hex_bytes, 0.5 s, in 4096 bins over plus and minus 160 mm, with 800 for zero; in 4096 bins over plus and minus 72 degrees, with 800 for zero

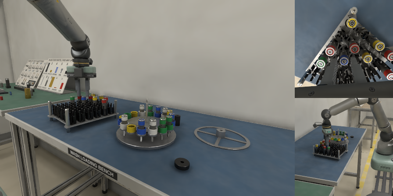R -285 133 680, 0 100 0, 100 0 5, 27. Camera 243, 1 21 98, 100 -3 0

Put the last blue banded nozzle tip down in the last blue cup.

8007FA8E3800800800C19
